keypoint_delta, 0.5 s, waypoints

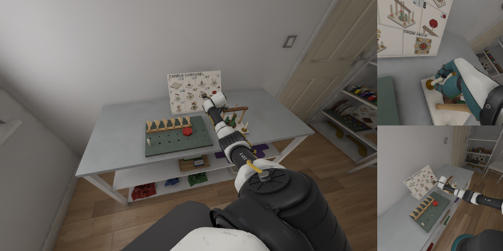R 222 605 708, 0 100 5, 55 -4 83, 9, tips 15 35 124, 24 60 125, 6 58 125, -10 43 56, -22 42 51. Base. Head -36 45. Camera 683, 1 72 69, 100 -1 0

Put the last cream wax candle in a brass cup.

R491448497492501486506500512t500492500i500506500m500509500r500497507l500497506 B500500500
